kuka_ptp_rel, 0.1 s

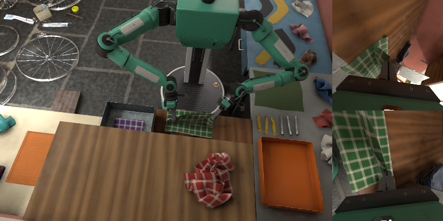R joints 102 36 -122 119 -128 53 7, 576 -112 89, 49 18 -86, 87 -1 49, 3. L joints 42 53 -67 126 21 -41 147, 548 110 86, 66 -56 -50, 52 -14 84, 2. Torso joints 576. Base. Camera 1162 -67 1277, -46 -7 -88, -13 99 -1

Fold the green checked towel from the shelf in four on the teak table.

R: PTP_REL {A1 1.03, A2 -0.38, A3 0.48, A4 -2.03, A5 4.22, A6 -0.74, A7 -3.30}
R: GRIP(5.1)
L: PTP_REL {A1 2.33, A2 -0.37, A3 0.30, A4 -1.40, A5 5.35, A6 -0.46, A7 -0.35}
L: GRIP(0.0)
